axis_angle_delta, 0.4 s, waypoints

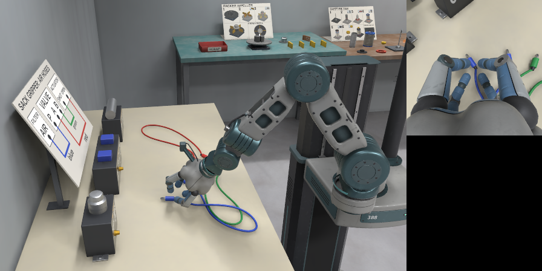R -39 -541 46, -47 -49 -74, -13 86 -48, 31, tips 0 -24 158, 24 0 157, 0 26 157, -26 0 157. Base. Camera 970 -612 747, -88 13 -45, 15 99 0

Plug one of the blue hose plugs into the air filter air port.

position: -0.2 0.5 2.0; rotation: -0.27 0.20 0.94 11.3; gripper: 3.4; thumb: 0.0 -0.2 0.0; index: 0.2 0.0 0.0; middle: 0.0 0.1 0.0; ring: -0.2 0.0 0.0
base: 0.0 0.0 0.0
